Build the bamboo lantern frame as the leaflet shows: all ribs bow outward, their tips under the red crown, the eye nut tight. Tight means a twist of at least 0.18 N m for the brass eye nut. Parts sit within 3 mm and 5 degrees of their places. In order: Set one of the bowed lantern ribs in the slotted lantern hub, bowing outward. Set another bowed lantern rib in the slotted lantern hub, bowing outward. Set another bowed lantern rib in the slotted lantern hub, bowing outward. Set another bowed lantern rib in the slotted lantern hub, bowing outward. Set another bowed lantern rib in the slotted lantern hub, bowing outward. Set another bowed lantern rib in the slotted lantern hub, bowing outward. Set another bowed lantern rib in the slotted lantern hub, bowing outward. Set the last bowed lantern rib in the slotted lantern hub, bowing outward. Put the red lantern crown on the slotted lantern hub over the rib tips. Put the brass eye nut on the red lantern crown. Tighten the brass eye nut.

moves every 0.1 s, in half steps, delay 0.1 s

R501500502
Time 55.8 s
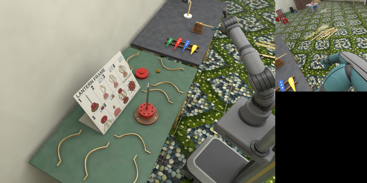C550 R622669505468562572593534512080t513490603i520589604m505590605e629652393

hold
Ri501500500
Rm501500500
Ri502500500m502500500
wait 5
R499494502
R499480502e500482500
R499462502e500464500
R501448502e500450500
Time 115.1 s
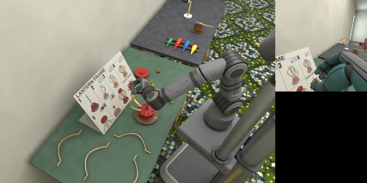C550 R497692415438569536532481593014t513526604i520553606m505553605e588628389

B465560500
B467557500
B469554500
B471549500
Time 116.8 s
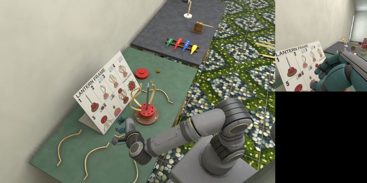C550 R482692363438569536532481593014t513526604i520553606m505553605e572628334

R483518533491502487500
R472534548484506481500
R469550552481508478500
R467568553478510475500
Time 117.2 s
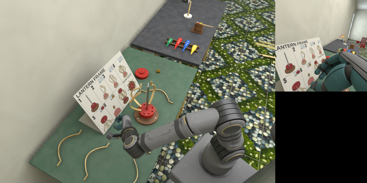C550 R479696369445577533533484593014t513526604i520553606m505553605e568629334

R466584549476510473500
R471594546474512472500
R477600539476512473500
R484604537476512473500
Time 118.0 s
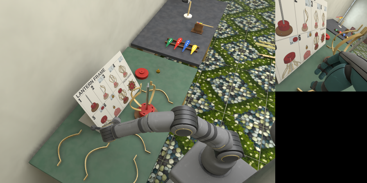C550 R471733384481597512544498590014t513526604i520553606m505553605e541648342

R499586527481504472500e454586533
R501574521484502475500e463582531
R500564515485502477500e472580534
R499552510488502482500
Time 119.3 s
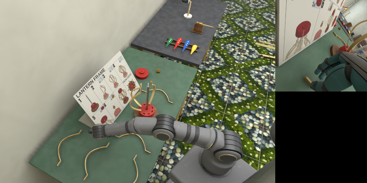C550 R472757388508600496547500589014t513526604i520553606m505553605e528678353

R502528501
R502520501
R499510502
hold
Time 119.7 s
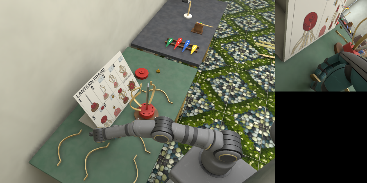C550 R472763388508600497546499589014t513526604i520553606m505553605e528682353

hold
hold
Rt500505500i500495500m500495500
hold
Ri500494500m500495500
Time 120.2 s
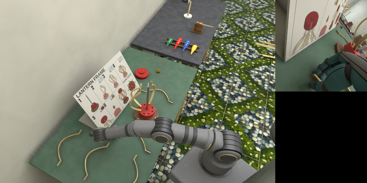C550 R472763388508600497547499589011t513528604i520552606m505551605e528682353

Rt500504500i500494500m500495500
Rt500504500i500494500m500495500
Rt500504500i500494499m500495500
Rt500505498i499496498m500497498
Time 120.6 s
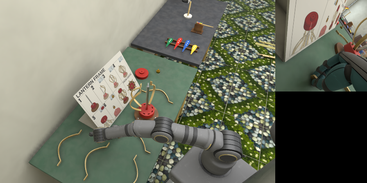C550 R472763388508600497547499589001t513531605i520546606m505546606e528682353

Rt502518492i498491496m500493495
Rt504528485i496487494m499488492
Rt504530483i496486493m499487491
Rt504529484i496485493m498486492
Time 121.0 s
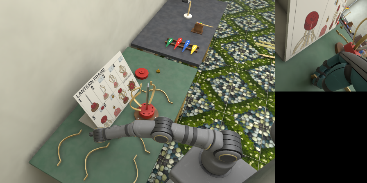C550 R471764388508600497546499589000t513534604i519545605m506545605e528682353

Ri497484492
Rt505528485
hold
hold
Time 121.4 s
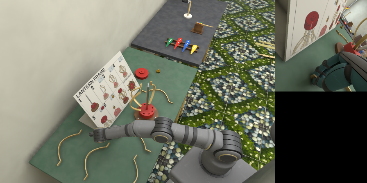C550 R471764388508600497547499589000t514534604i521544605m506544605e528682353

hold
hold
Rt504529484
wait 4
R502492501
R502484501
R501470502
R501462502
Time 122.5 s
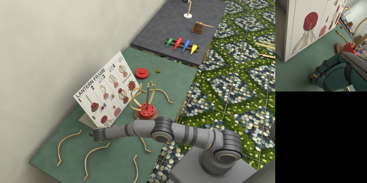C550 R472762388508600497546499589000t514534604i521544605m506545605e528681353

R501454502
R502456501
R502468501
hold
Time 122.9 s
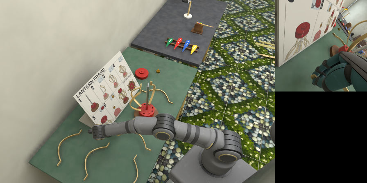C550 R472755388507600497546500589000t514534604i521544605m506545605e529676353

hold
hold
R501482504496496514500
R502466509495490528500
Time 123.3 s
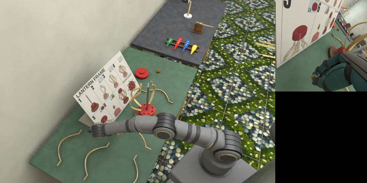C550 R472753388508600497547499589000t514534604i521544605m506545605e529675353

R505452514493484535500
R504450518494482538500
R500446523493484540500e552414506
R500444529493484540500e554426506
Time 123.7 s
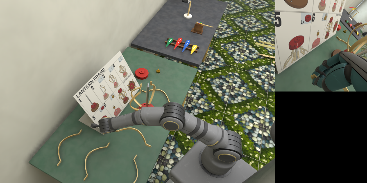C550 R471746390489599493538511592000t513534604i521544605m506545605e536659355

R498442539493484540500
R496442545496484538500
R494438552496486538500
R493438558496486538500
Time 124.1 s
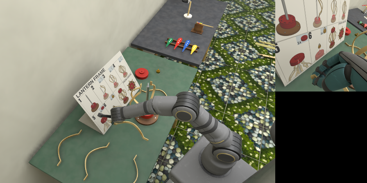C550 R470736396465593487524522595000t513534604i521544605m506545605e546646357

R493436564497486541500
R493434571499486541500
R494432577499486541500
R494432583500486539500e555498565
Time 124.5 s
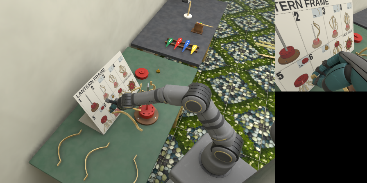C550 R467724407444581481508528596000t513534604i521544605m506545605e555641362

R495432588502486540500e562508579
R500430591504486540500e568520585
R506430591505486541500e574530586
R515430591507486541500
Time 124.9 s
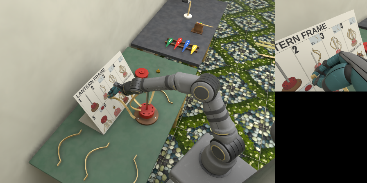C550 R466711422428565476493527596000t513534604i521544605m506545605e566642375

R530432587510486540500
R546434583514488539500
R565440565515488537500
R583448545516490533500
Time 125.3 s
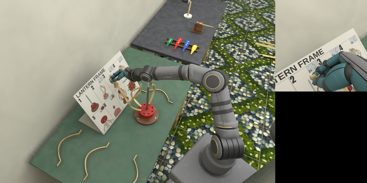C550 R469699436417549473480519596000t513534604i521544605m506545605e582650390

R600460521515492529500
R612470499514494525500
R613482479511494522500
R612490468507496519500
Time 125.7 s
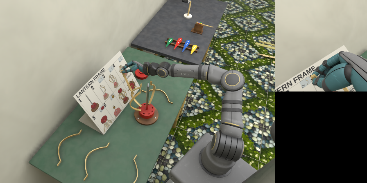C550 R487689444410534473472503596000t513534604i521544605m506545605e605660395

R599500463504500518500
R587508463500502516500
R570514465493502517500
R558520470489504518500e564554472
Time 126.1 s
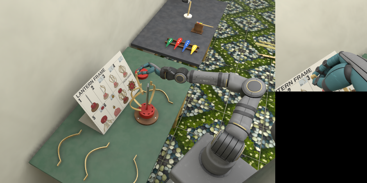C550 R507687439406524475473495596000t513534604i521544605m506545605e626666389

R537522479487504517500e545546481
R520522487488504515500e525534490
R506516493491502510500e509518498
Re504508499
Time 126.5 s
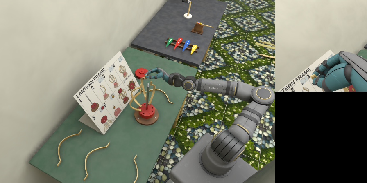C550 R515690435403512477477499597000t513534604i521544605m506545605e635674385

hold
hold
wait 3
R498500499
hold
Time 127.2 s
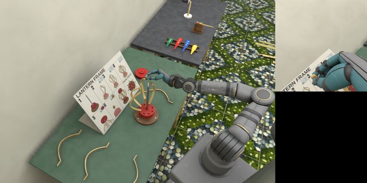C550 R515691434403509477477500597000t513534604i521544605m506545605e636675385

hold
hold
R499508496
R498516491
R498522491
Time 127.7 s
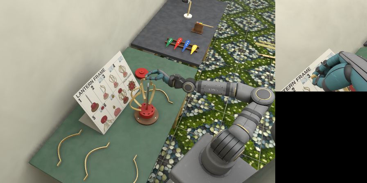C550 R515691434403509477477500597000t513534604i521544605m506545605e636675385

R499524496
R500522500
R499522502498502499500e499510504
R499520504498504499500
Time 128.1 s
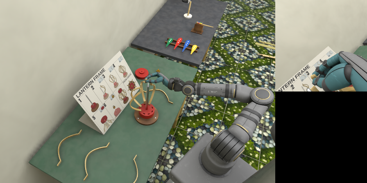C550 R515696433403509477477500597000t513534604i521544605m506545605e635676385

R499522504496504499500
R498526506496504499500
R498526508496502499500
R496522507496502499500
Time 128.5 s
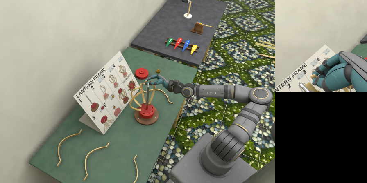C550 R515700433403509479479502598000t513534604i521544605m506545605e635676386

R498514508496500499500
hold
hold
hold
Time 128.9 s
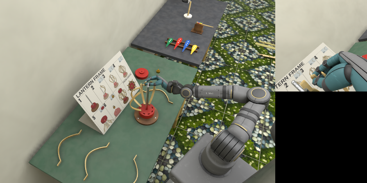C550 R515703435403509479480504598000t514534604i521544605m506545605e634677387

Rt504522489i496488494m498489494
Rt501508497i499496498m499496498
Rt500499500i500501500m501500500
Rm502501500
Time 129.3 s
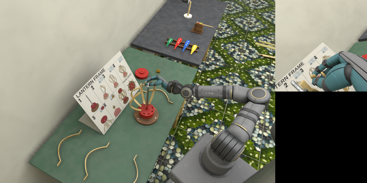C550 R515703435403509479480504598000t514533604i522544605m504545605e634677387

Rt499499500i500502500m501502500
Rt499498500i500502500m500502500
Rt499495500i500507500m500506500
Rt499493500i499507500m500506500
Rt499496500i499505500
